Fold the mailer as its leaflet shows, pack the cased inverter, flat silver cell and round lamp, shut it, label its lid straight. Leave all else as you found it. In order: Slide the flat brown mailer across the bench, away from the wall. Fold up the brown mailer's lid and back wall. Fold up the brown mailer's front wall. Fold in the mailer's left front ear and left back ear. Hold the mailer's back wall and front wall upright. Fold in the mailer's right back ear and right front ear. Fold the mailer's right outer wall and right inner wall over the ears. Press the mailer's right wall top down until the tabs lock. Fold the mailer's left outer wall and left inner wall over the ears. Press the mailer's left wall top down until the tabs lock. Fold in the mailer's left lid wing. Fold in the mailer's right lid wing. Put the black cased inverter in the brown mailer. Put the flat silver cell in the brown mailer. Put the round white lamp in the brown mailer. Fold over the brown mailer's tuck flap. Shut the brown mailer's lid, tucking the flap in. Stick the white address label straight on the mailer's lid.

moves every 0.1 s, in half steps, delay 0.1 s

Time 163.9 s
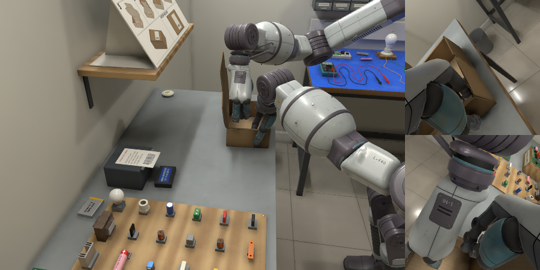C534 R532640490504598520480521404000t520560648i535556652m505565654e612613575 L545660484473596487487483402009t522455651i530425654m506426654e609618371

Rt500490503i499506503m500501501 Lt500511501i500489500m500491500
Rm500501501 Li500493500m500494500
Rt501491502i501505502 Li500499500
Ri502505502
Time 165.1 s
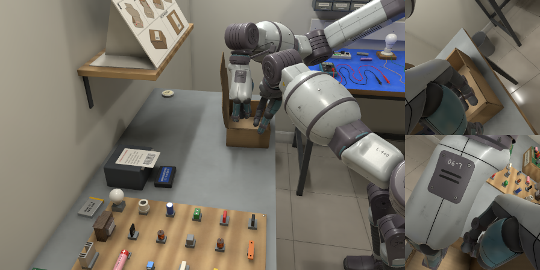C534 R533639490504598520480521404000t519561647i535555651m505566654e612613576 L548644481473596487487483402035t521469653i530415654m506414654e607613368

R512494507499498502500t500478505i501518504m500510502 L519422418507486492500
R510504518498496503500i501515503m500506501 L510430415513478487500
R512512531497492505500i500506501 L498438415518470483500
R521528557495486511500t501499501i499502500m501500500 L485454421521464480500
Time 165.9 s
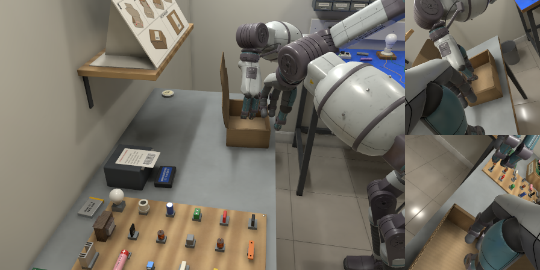C534 R540644505492598516490515402017t519539652i532576655m506576655e626617591 L549620452494600503523505403046t521475653i530408654m506409654e623598340

R498518508499496502500 L429512464510454476500
R491522499t501501500m500499499 L416522480502456473500
R488522497i499499499 L408528493495456474500
R491516499t501501500 L402534508491460473500
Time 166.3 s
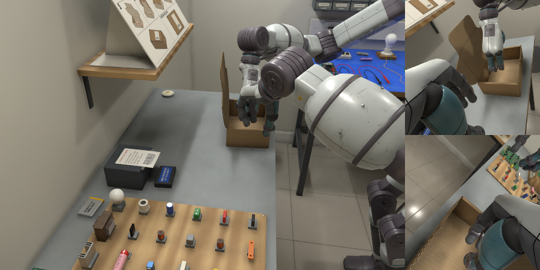C534 R539648508489598514493513401016t520540653i531576655m506576655e629618593 L536622444510599512554505416046t521475653i530408654m506409654e623599341

L401536517487462471500
L406536525486462468500
R500500500 L411532530486460468500
L421530538490458466500
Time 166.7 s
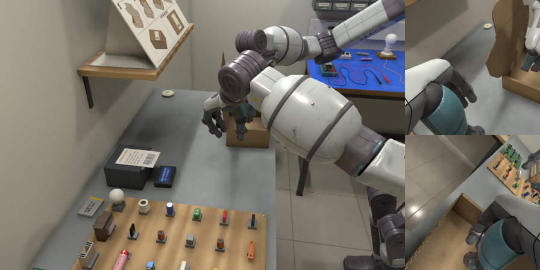C534 R538650508489598514493514401014t521541653i530575654m506575654e628618592 L515630447532594511576482438046t521475653i530408654m506409654e603602361

L428526545491456464500
L441526551493458465500
L454524561494462468500
L473528572496466472500
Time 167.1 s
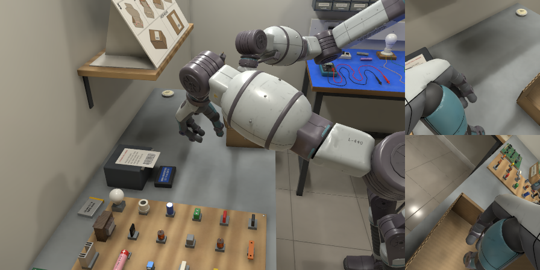C534 R538650508489598514493514401014t521541653i530575654m506575654e628618592 L503634455549585518583461460046t521475653i530408654m506409654e592602375

L489528587496472476500
L509528597497480486500
L522524595498490492500
L519516558499496497500
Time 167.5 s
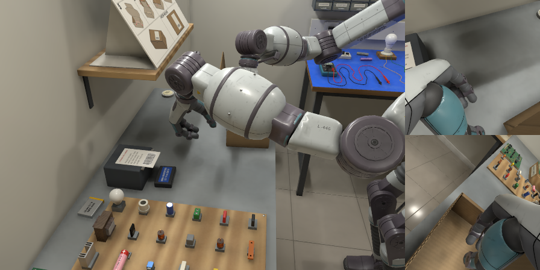C534 R538650508489598514493514401014t521541653i530575654m506575654e628618592 L501640475559575528581445479046t521475653i530408654m506409654e585605394

hold
L501500498
hold
hold
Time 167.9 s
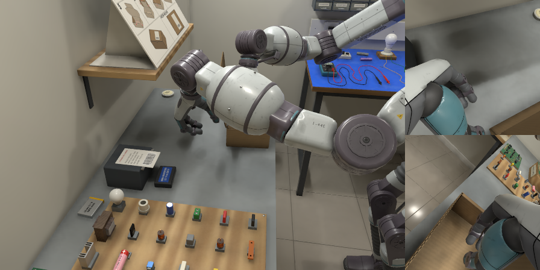C534 R538650508489598514493513401014t521541653i530575654m506575654e628618592 L502641480560575529580444479046t521475653i530408654m506409654e585606395

hold
L499498502
R500498500
R500498500
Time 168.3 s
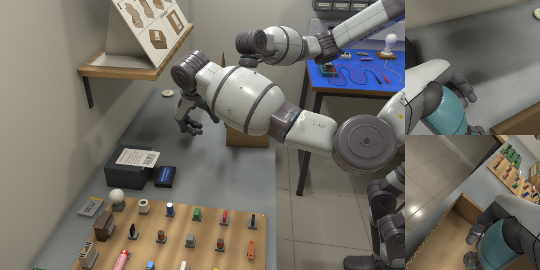C534 R538650508489598514493513401014t521541653i530575654m506575654e628618592 L502642480560575529580444479046t521475653i530408654m506409654e585606395

hold
hold
R484516495501498503500
R467532489
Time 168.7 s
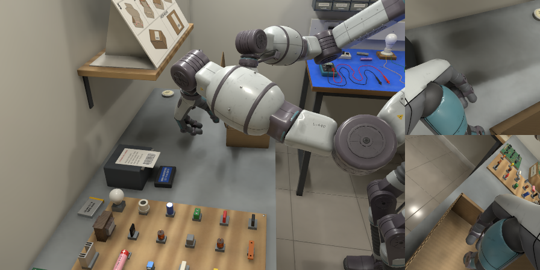C534 R538650508489598514493513401014t521541653i530575654m506575654e628618592 L502641480560575529580444479046t521475653i530408654m506409654e585606395

R458542484500498504500
R460538485
R476538490
R490536497 L503498499
